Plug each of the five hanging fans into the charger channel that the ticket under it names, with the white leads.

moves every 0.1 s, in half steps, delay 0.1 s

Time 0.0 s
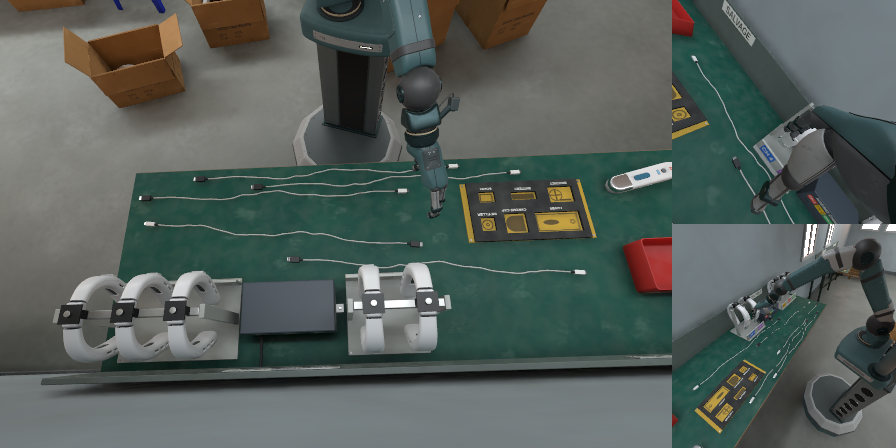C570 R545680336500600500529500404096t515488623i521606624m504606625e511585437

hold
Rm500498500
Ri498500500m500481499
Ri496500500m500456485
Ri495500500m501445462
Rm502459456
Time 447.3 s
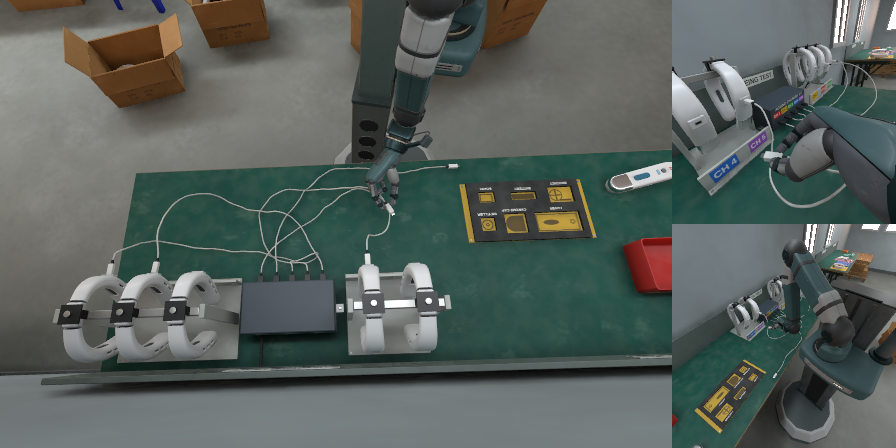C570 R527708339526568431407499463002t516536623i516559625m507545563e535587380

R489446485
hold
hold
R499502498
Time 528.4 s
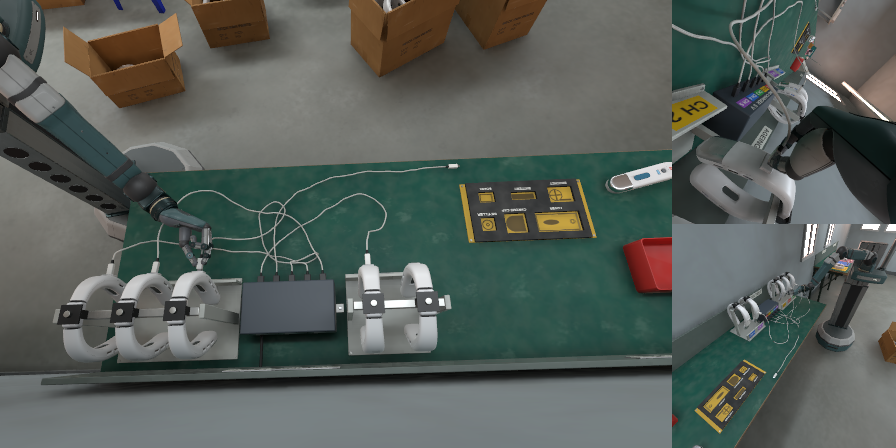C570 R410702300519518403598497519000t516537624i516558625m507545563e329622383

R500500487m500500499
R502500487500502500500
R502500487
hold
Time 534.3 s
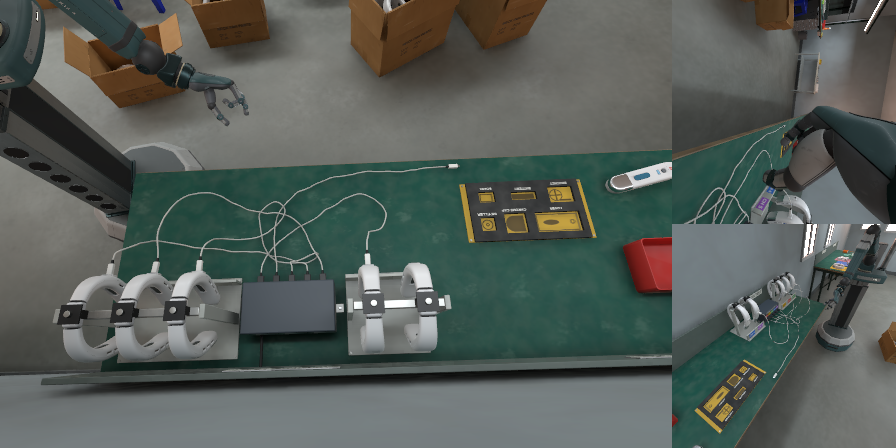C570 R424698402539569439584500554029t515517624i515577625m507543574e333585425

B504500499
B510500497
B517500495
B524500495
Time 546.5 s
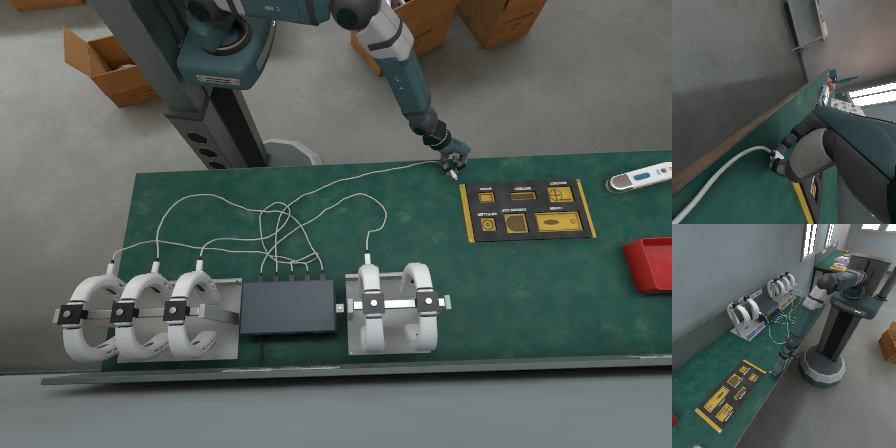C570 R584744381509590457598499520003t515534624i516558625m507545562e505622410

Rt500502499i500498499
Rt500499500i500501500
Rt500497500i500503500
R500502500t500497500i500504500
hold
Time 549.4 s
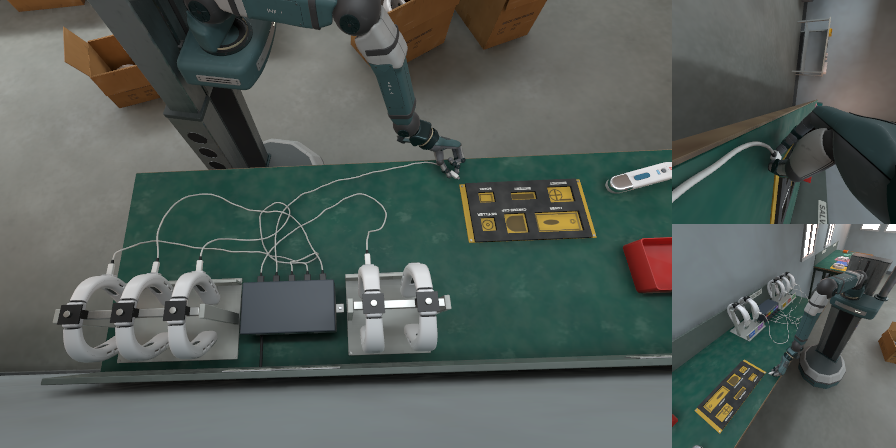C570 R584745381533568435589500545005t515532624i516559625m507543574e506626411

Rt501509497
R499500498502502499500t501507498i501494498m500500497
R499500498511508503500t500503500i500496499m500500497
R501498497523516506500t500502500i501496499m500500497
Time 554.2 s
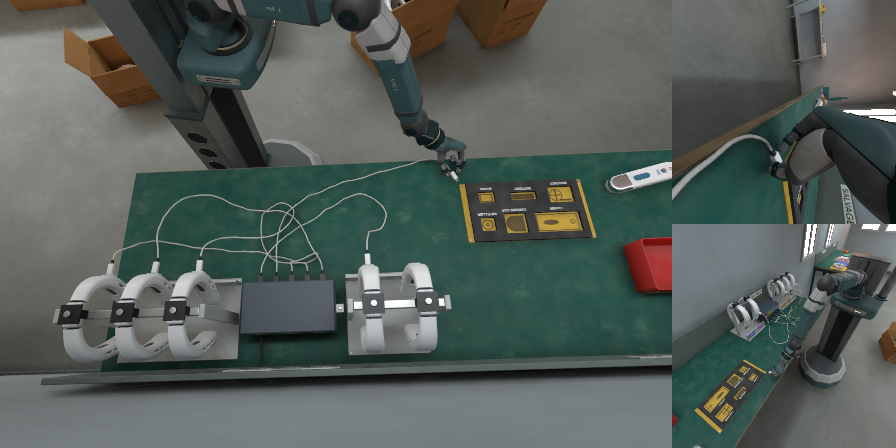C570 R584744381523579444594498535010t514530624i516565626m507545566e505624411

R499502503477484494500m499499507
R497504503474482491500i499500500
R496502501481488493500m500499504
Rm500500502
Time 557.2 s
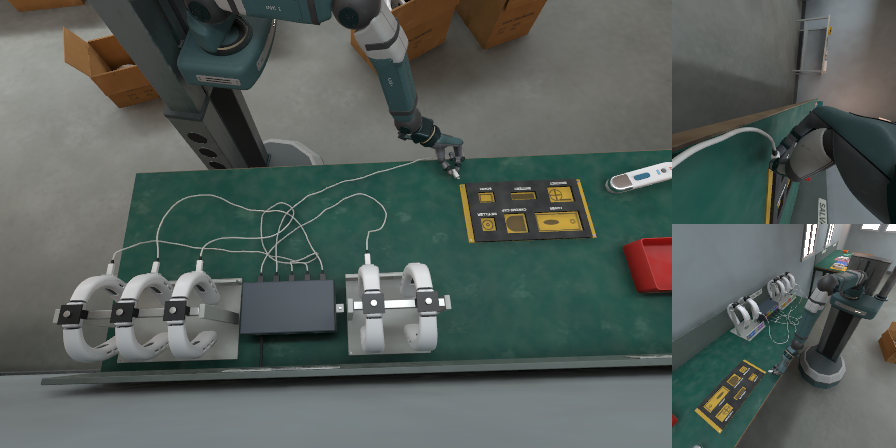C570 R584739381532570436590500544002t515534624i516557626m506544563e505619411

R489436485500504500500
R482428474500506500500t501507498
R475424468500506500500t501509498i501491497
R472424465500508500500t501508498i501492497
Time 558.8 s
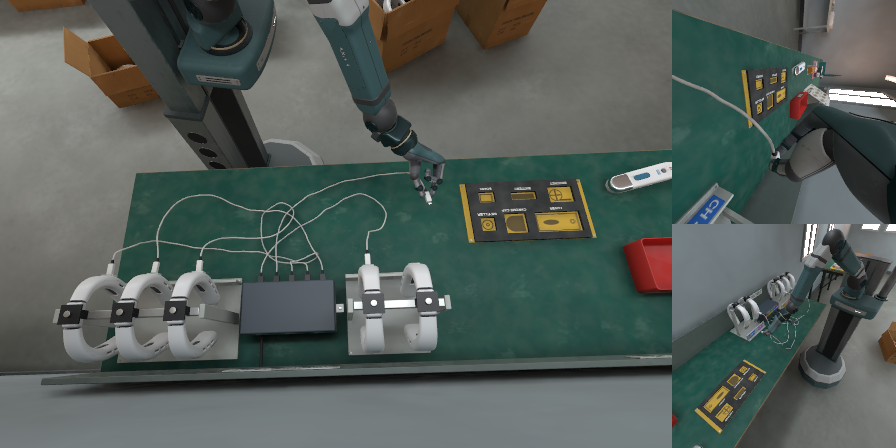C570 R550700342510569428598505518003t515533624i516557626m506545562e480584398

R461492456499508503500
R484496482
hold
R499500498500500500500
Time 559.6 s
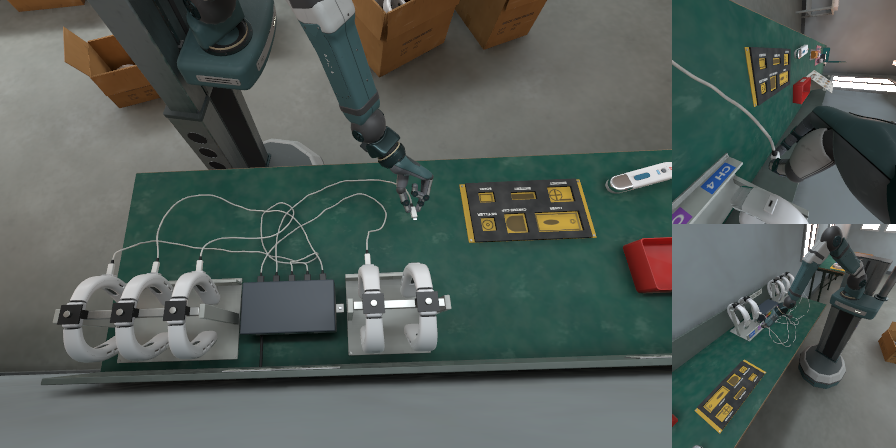C570 R542698333504568427599507511003t515533624i516557626m506545562e476582394

R492512435502512499500
R491514432502510499500
R496510439499510498500
R498508446499508498500
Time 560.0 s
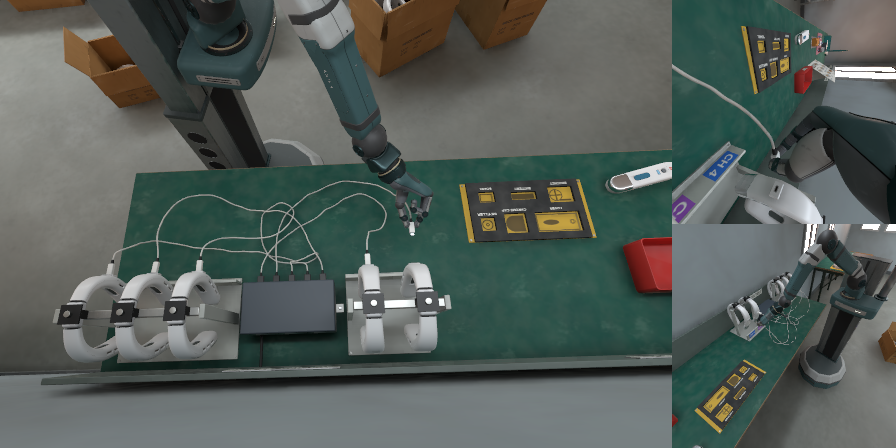C570 R540701320498569428600506504002t516534624i516557626m506545562e476588387

R500504454500506500500
R501502464
R500500473498502501500
R500500481
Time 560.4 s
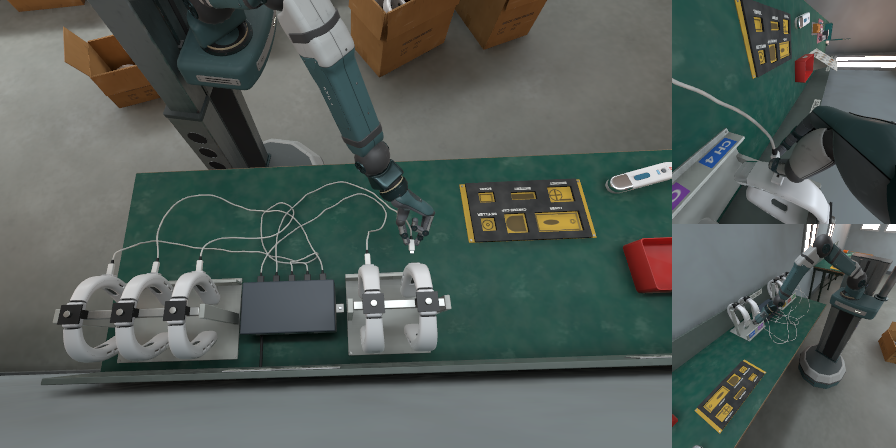C570 R540702311496569428600506500002t516534624i516557626m506545562e476591384

R500500487500502500500
R500500494
hold
hold
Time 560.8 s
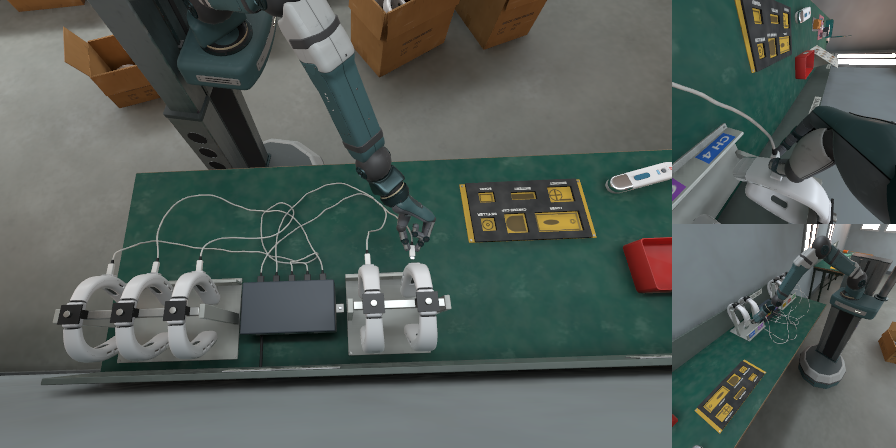C570 R540702309495569428600506499002t516534624i516557626m506545562e476592384

R501500497495500497500
R500502494492500496500
R500504494492500496500
R502502493492500496500
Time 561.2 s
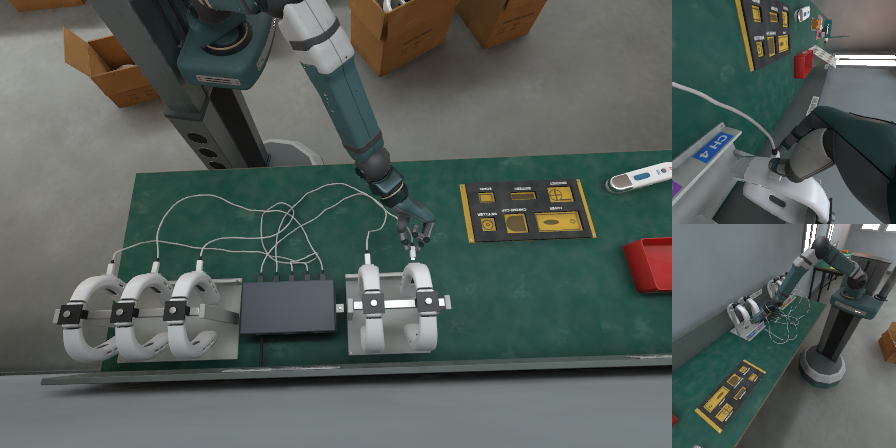C570 R540702308496567426600504499002t516534624i516557626m506545562e476593383

hold
R499500498497500499500
hold
hold
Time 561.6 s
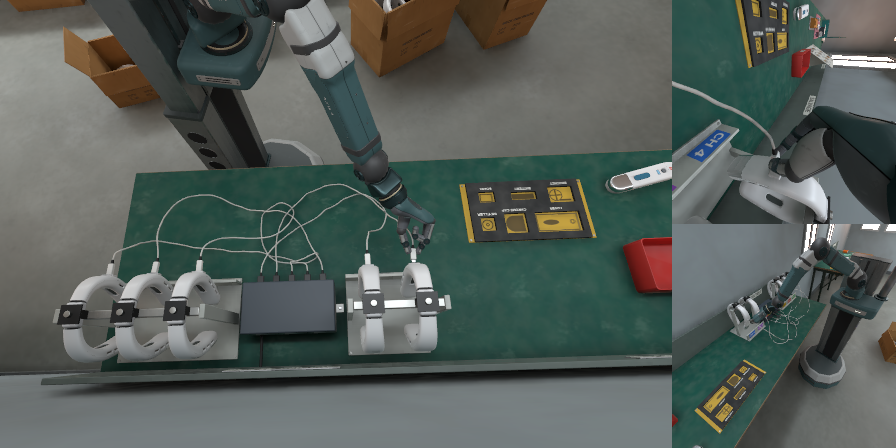C570 R541702307498565424600502499002t516534624i516557626m506545562e476594383

R502500499
R501500497
Rt500508498i502491497
R499500496
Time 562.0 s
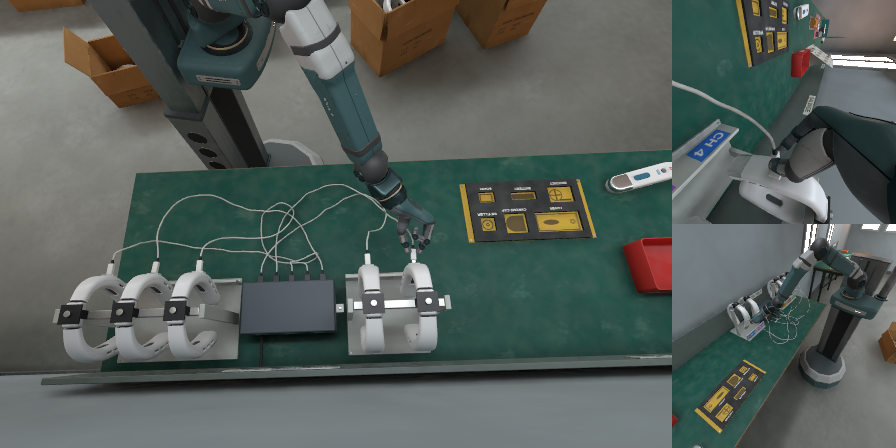C570 R541702306498565424600502499002t516534624i516557626m506545562e476594382

R500500494
R500500494
Rt500510497i501490497
Rt500512497i501488496
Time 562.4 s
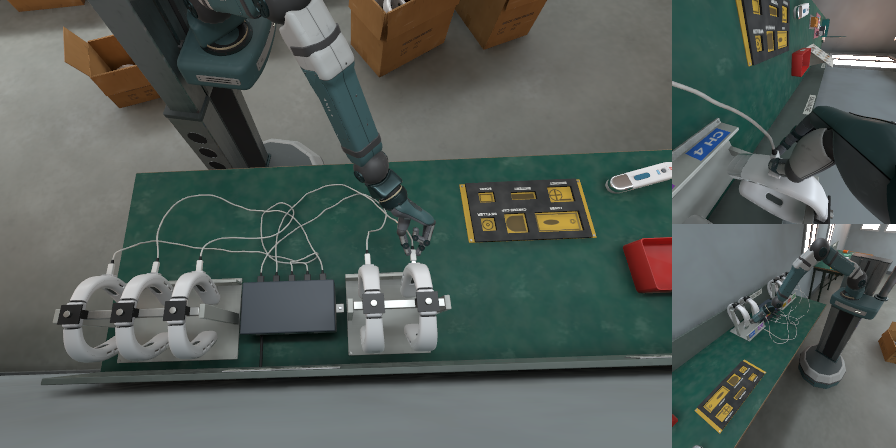C570 R541702306498565424600502499002t516534624i517557626m506545562e476594382

Rt500514496i501486495
Rt500515495i502484494
Rt501517494i503482493
Rt501519493i504481492
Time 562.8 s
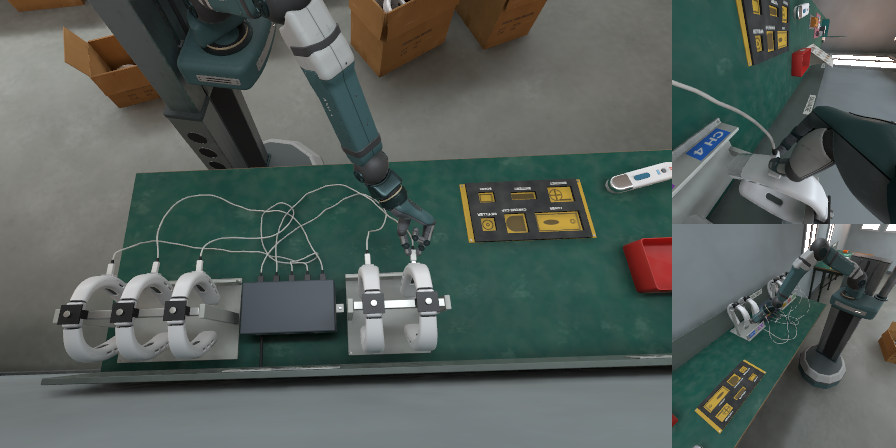C570 R541702306498565424600502499002t516535624i516557626m506545562e476594382

R501500496
R500500494497500499500t501518493
R501500496489496497500i498481491
R499500498480494496500
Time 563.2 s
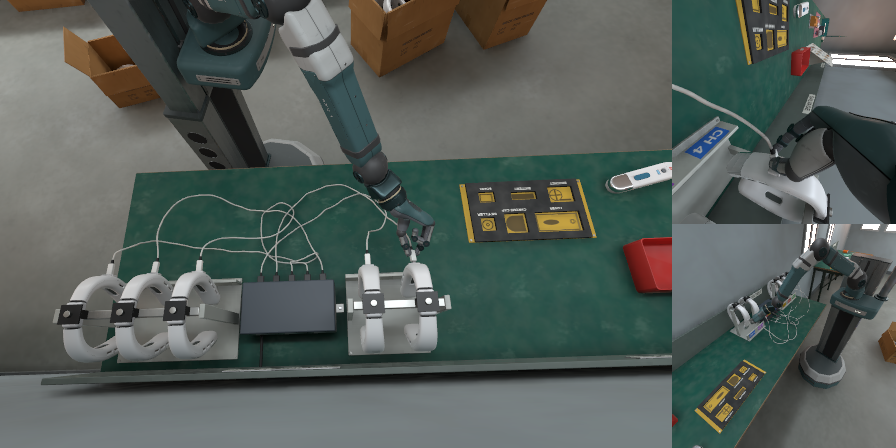C570 R540702305499562422600502500000t516536623i521557626m506545562e476595382

R500502500475492495500
R499502498474492496500
R499500496472492496500
R499500498471494494500
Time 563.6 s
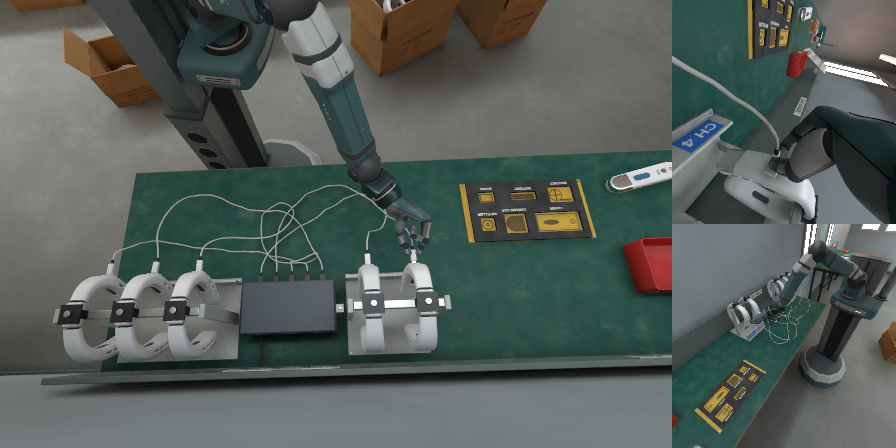C570 R540701305505547412600499505001t516534624i516556625m506545562e478598381

R498506501471494494500
R497506499472494496500
R497506499472496496500
R499506498474496496500
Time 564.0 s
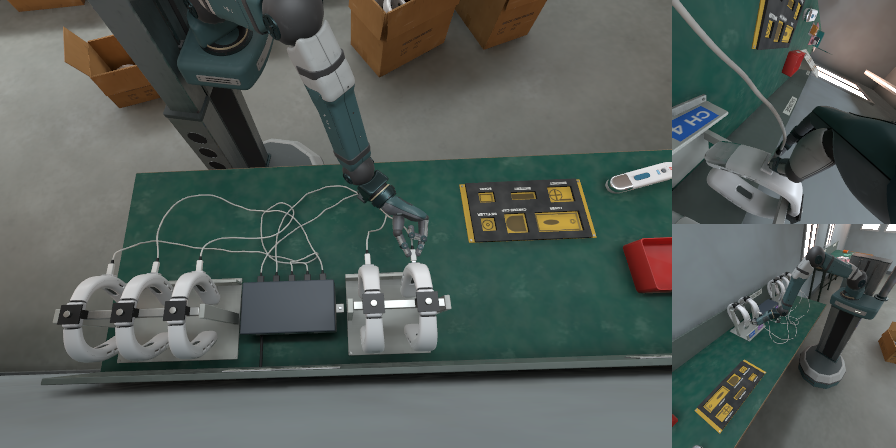C570 R540702305510528405600497510001t516534624i516556625m506545562e480604379

R499504498482498497500
hold
hold
hold
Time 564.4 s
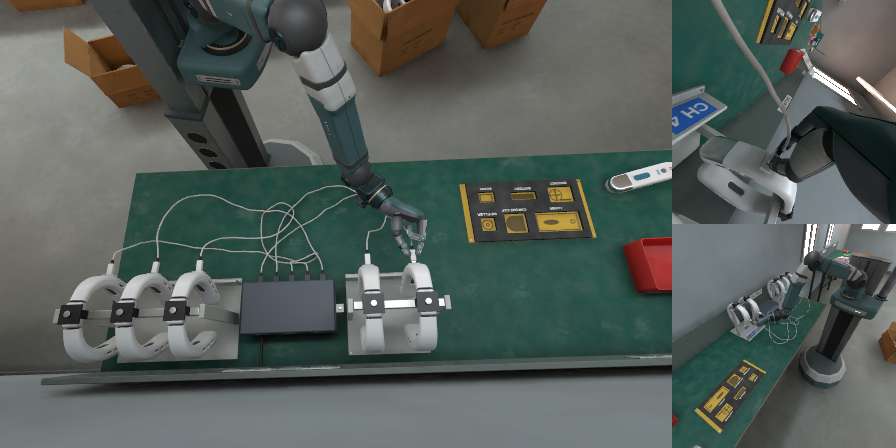C570 R540702305511521403599497511001t516534624i516556625m506545562e480607378

hold
hold
Rt503518494i503482493
hold
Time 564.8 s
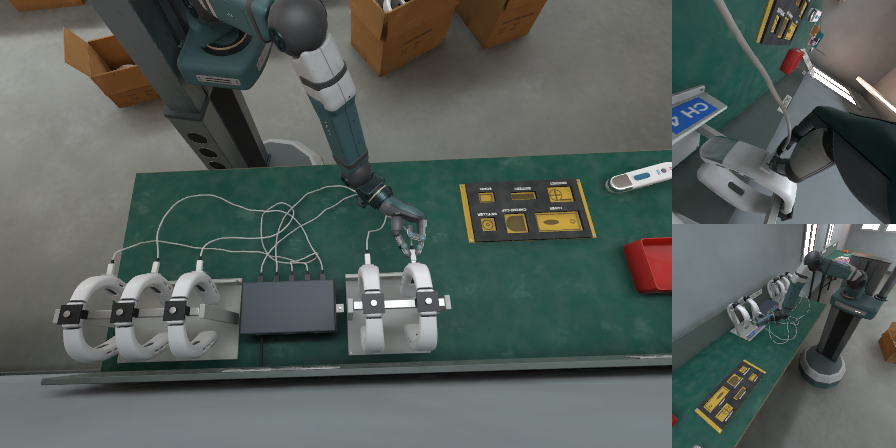C570 R540702305511521403599497511001t516534624i516556625m506545562e480607378

hold
hold
hold
hold
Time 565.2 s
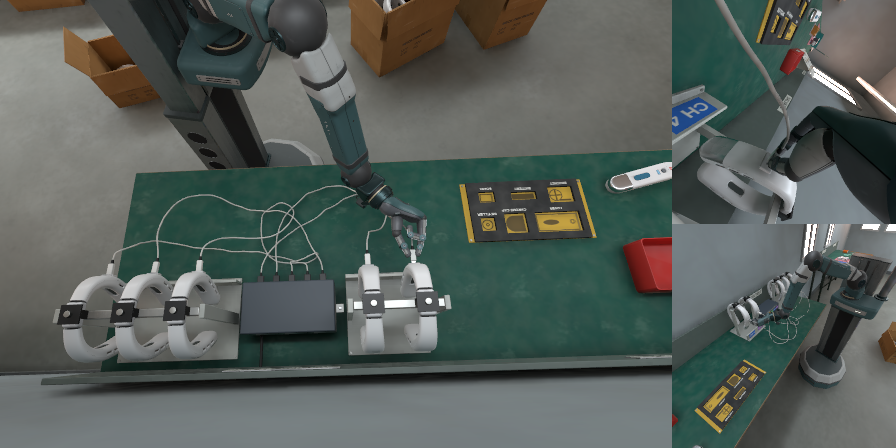C570 R540702305511521403599497511001t518535624i516557626m506545562e480607378

Rt500518493
Rt500519493i503480492
R501500497t502529487i506470485m500500501
R501502496t503534483i508466481
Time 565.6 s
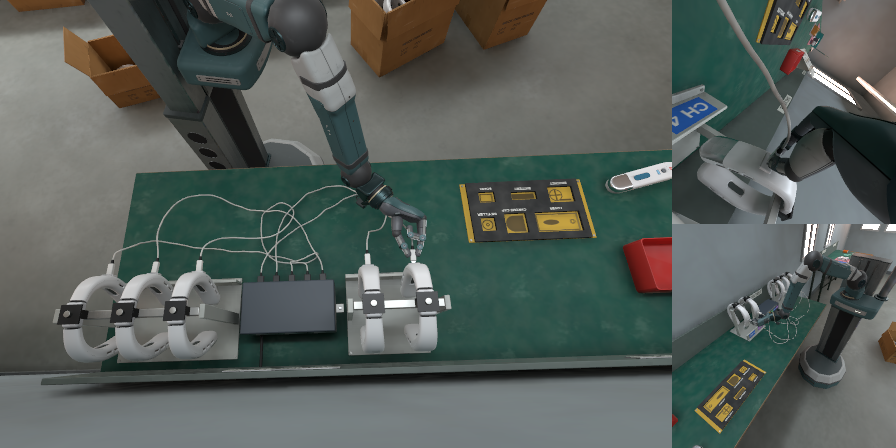C570 R540702305511521403599497511001t517535624i516556626m506545562e481607378

R500502494i508465480
R500502494
R502500493
R501500491
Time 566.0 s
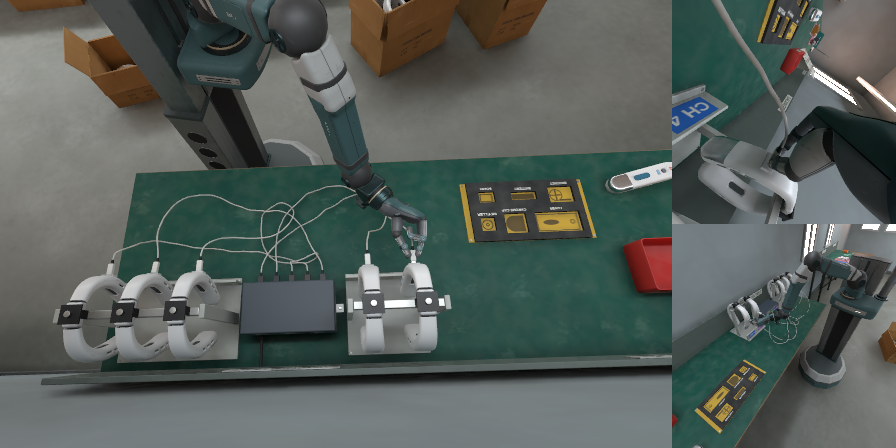C570 R540702305511521403599497510000t517536624i516556626m506545563e481608378

R501500489
R501500489
R501500489500500500500
hold
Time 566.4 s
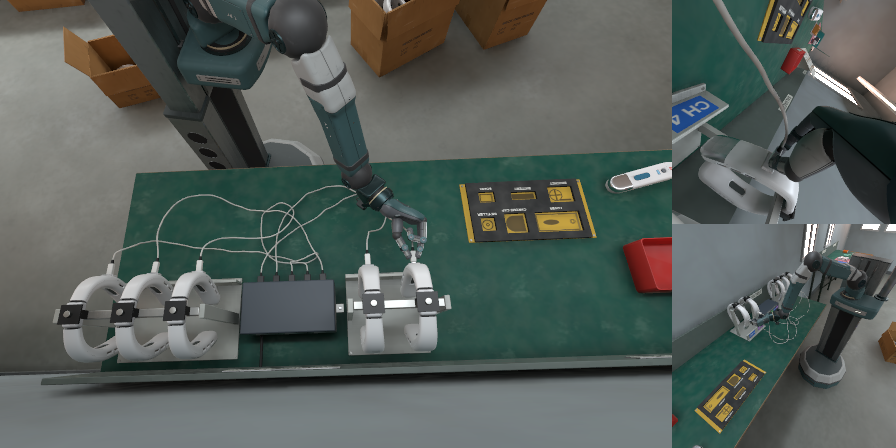C570 R540702304510521403599497510000t517536624i516556626m506545563e480608378

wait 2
R501500496
hold
Rt502534483m500500499
hold
R500500492
R499500490
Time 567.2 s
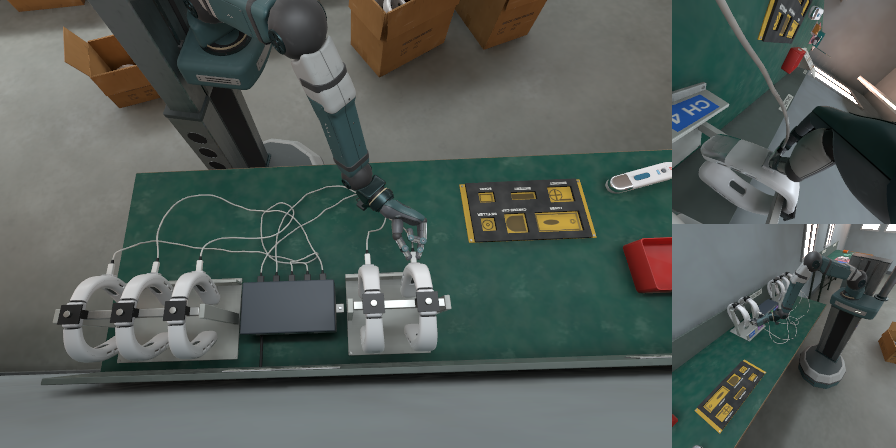C570 R540702304510521403599497510000t516536623i516557626m506545562e480608378

R498500488500502500500
R498500486
hold
R501500489
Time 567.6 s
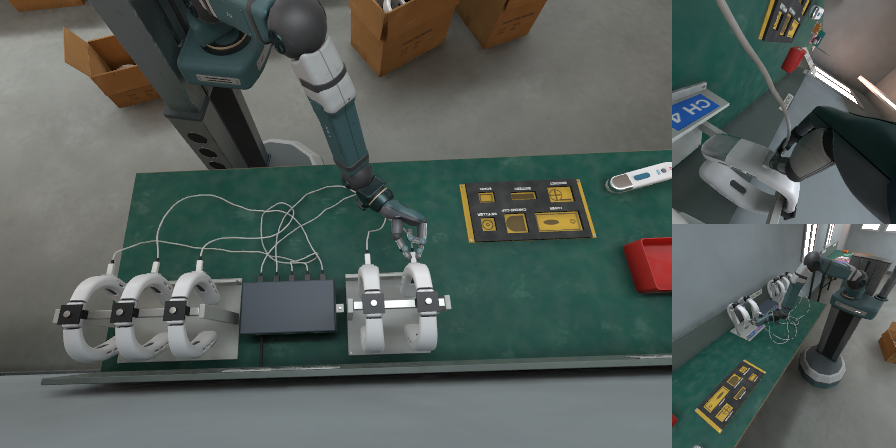C570 R540702303510521403599497510000t516536623i516557626m506545562e480608378

R500500494497500499500
R499500498
R500500500500500500500
R499500503
R499500504500500500500
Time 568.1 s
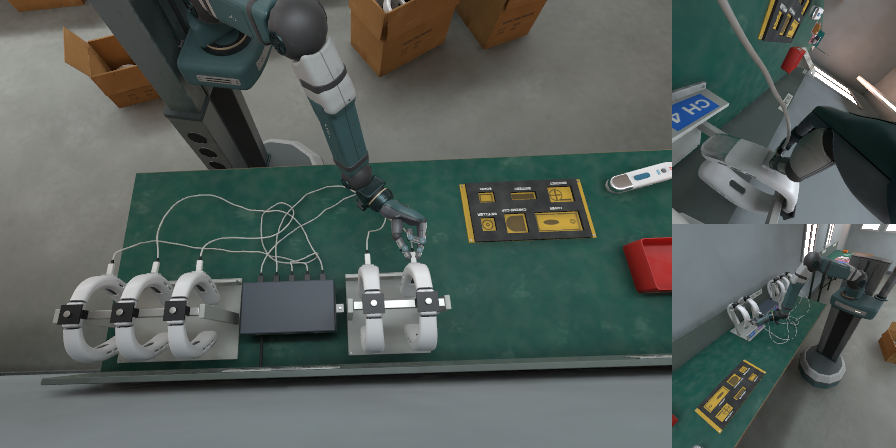C570 R540702304510521403599497510000t516536623i516557626m506545562e480608378

R500500506
hold
R500498506500500500500
hold
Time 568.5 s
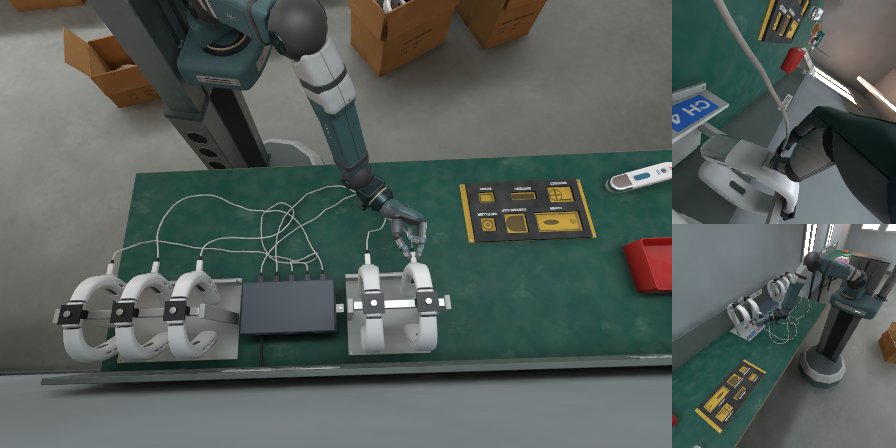C570 R540702304511521403599497510000t516536624i516556626m506545562e480608378

hold
hold
R499498503t503532485i507467482
R499498498t502523491i505476489
R499498498t500508497i501491497
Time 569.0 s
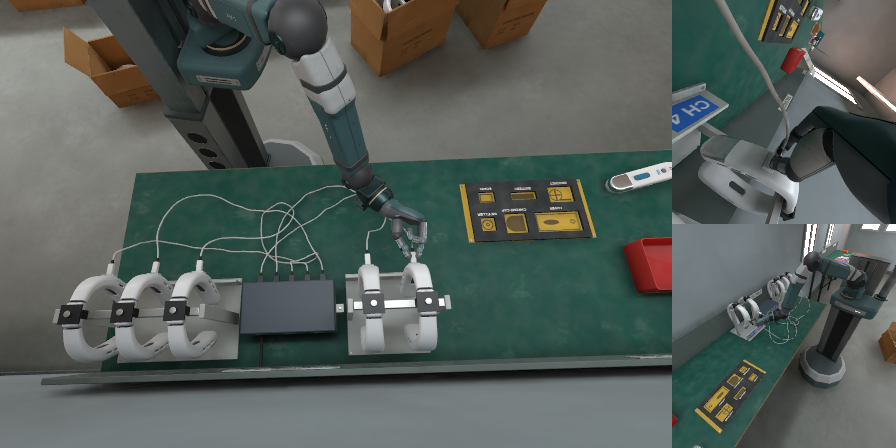C570 R540702304511521403599497510000t516535624i516556626m506545562e480608378

R499498498t500499500i500501500
R497498497t500497500i500503500
Rt500496500i500505500
R500500500500500500500t499489500i499512499m500499505
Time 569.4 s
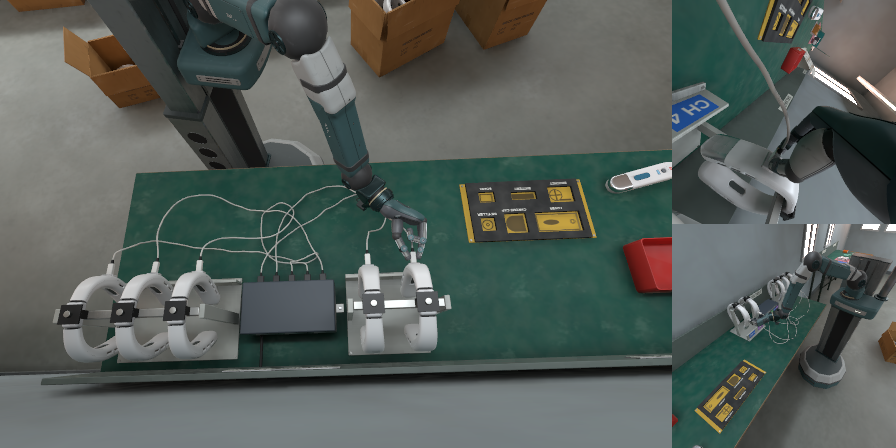C570 R540702304510521403599497510005t516533624i516559626m506545562e480608378

Rt500492500i499512499m500499504
Ri499507499m500499508
R500500500t500499500i500501500m500500505
Rm500500506
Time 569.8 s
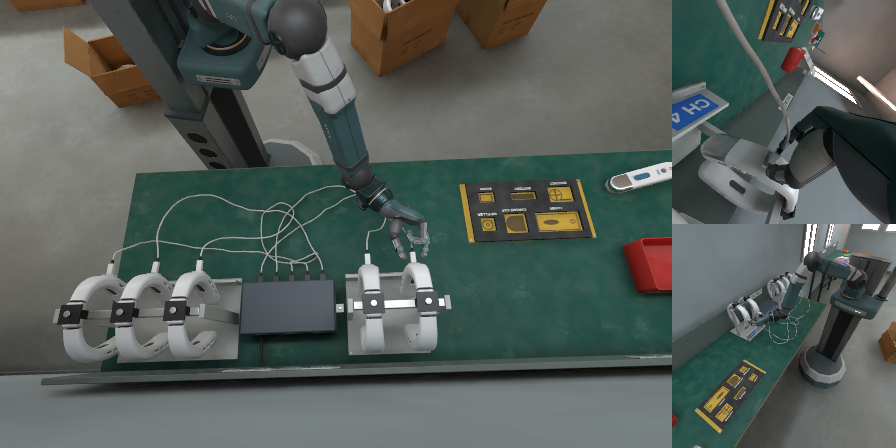C570 R540702304510521403599497510018t515524624i515570625m506544569e480608378

Rm500500502
Rm500500502
R501498502m500500502
R500490508
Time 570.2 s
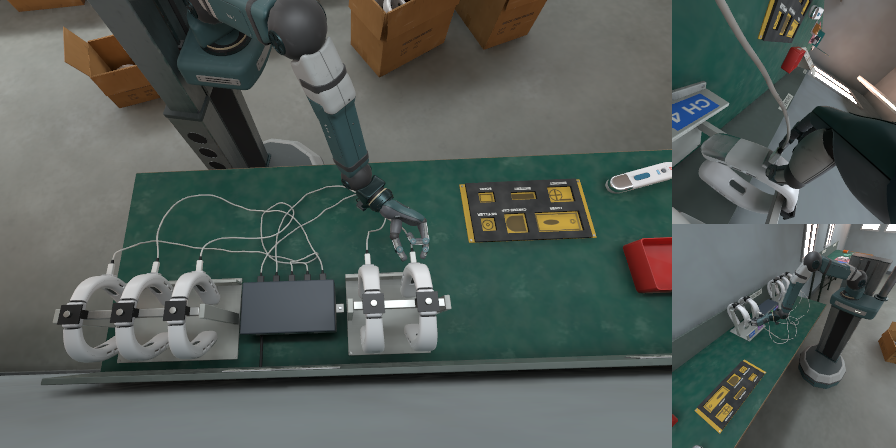C570 R540702304510521403599497510017t515524624i515569625m507544572e480608378

R503482518500498500500
R506476527502496499500
R511470534504496499500
R518464545506494500500
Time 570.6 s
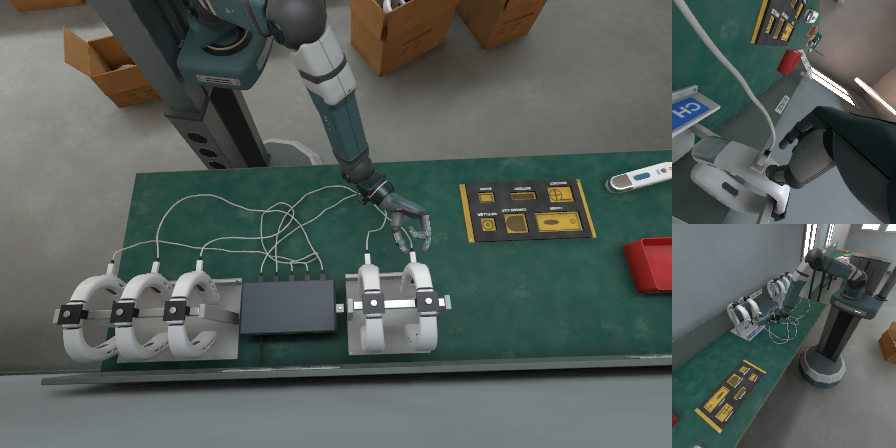C570 R541697309513522403599496512017t515524624i515569625m507543574e480602381

R525460555513492500500t500493500i500507500
R530460562519492500500t500481500i500519500
R533462567525492501500t500480500i500520500
R535468566532494503500
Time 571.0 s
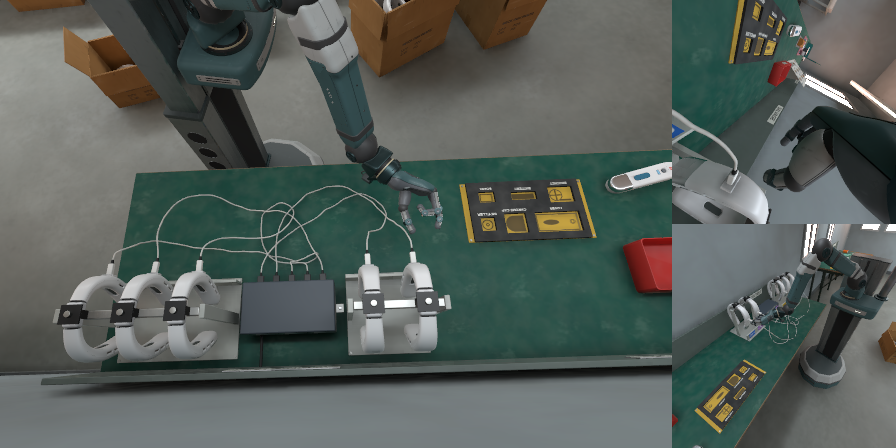C570 R547690322518534408598495518040t515509624i515585625m507544574e480590389

R535474565535496506500
R535476565536496508500
R537476564536498510500
R537476564535500510500
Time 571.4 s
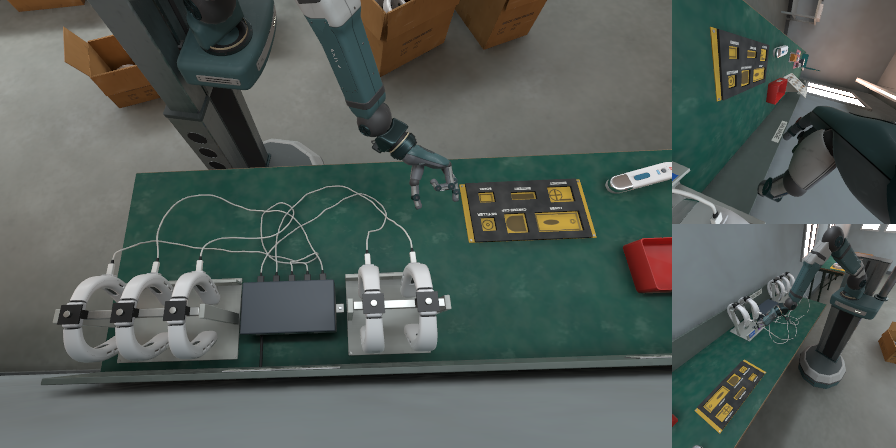C570 R555685336518558420598495519049t515503624i515590625m507544574e477580398

R539476565535500510500
R540476567535502512500
R536478562533502513500
R523486541519502509500
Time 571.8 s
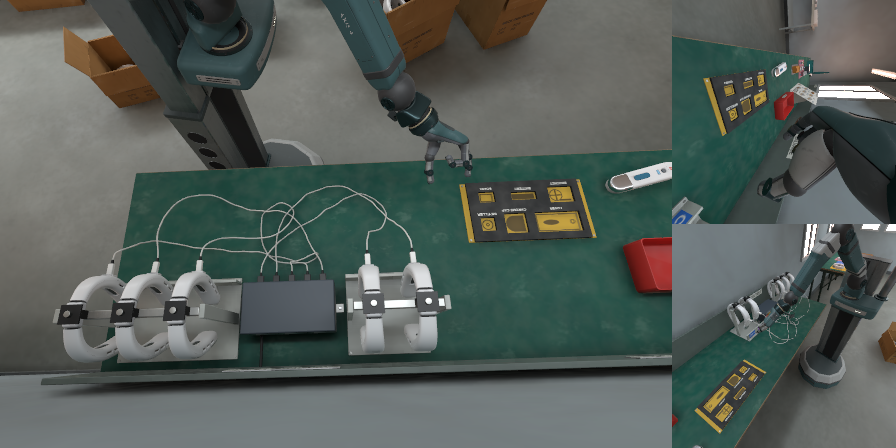C570 R562681349511576437599499517049t515503624i515590625m507544574e476575406

R510494518
hold
hold
R500500500500500500500
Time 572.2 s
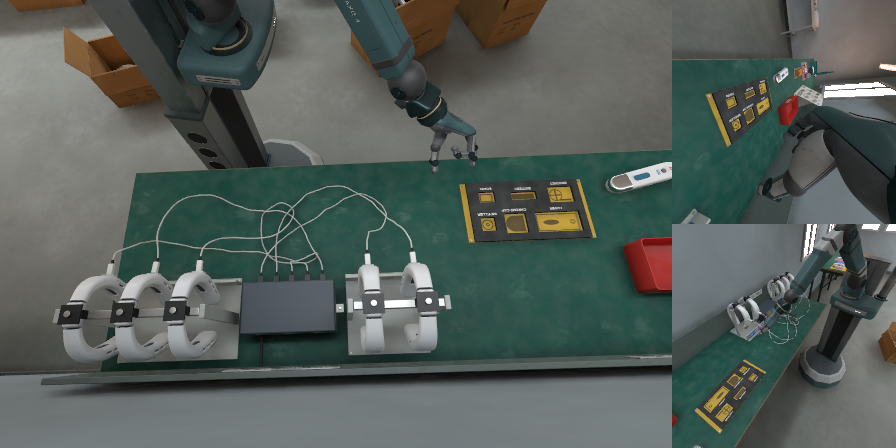C570 R563680352510579439599500517049t515503624i515590625m507544574e476574407

hold
hold
hold
hold
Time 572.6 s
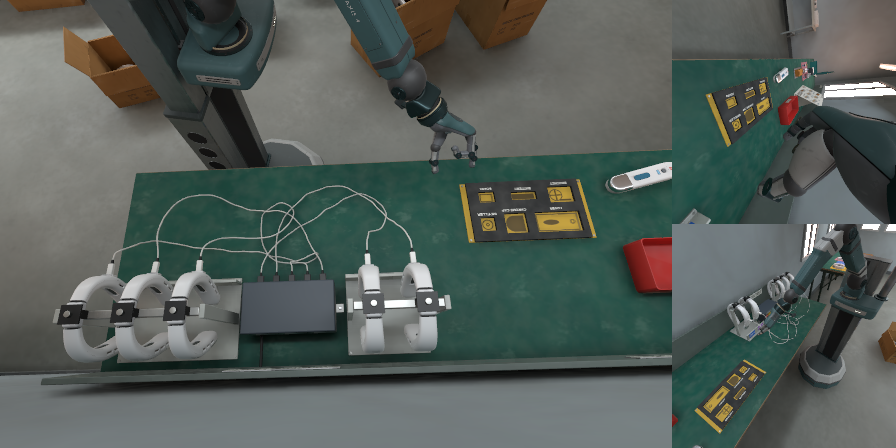C570 R563680352510579439599500516049t515503624i515590625m507544574e476574407

hold
hold
hold
hold
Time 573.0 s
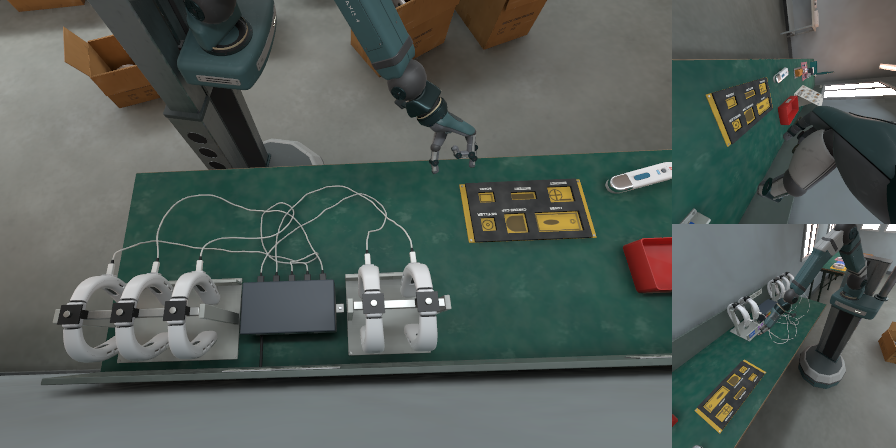C570 R563680352510579439599500517049t515503624i515590625m507544574e476574407

done
